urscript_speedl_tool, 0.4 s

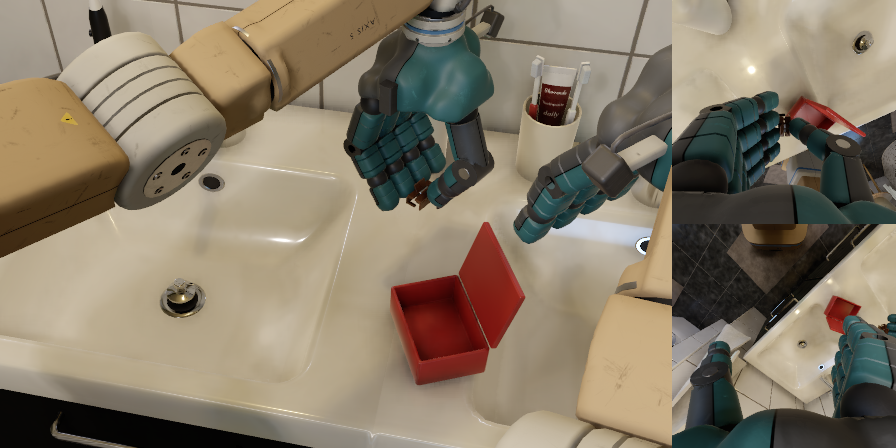R 230 473 412, 0 100 -1, -54 0 84, 156, tips 0 -96 181, 43 93 184, 14 93 184, -14 93 184, -43 93 184. L 92 663 711, 2 100 -9, 75 -7 -65, 12, tips 0 21 179, 43 -18 183, 14 -18 183, -14 -18 183, -43 -18 183. Camera 1666, 0 72 70, 100 1 0

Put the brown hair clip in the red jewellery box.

speedl(in_tool([0.000, 0.000, 0.000, 0.00, 0.00, 0.00]), a=5) # right
rq_move(0) # right
set_thumb([0.000, 0.000, 0.000]) # right
set_index([0.000, 0.000, 0.000]) # right
set_middle([0.000, 0.000, 0.000]) # right
set_ring([0.000, 0.000, 0.000]) # right
set_little([0.000, 0.000, 0.000]) # right
speedl(in_tool([-0.022, 0.022, 0.009, -0.07, -0.08, -0.68]), a=5) # left
rq_move(255) # left
set_thumb([0.000, 0.000, 0.000]) # left
set_index([0.000, 0.000, 0.000]) # left
set_middle([0.000, 0.000, 0.000]) # left
set_ring([0.000, 0.000, 0.000]) # left
set_little([0.000, 0.000, 0.000]) # left
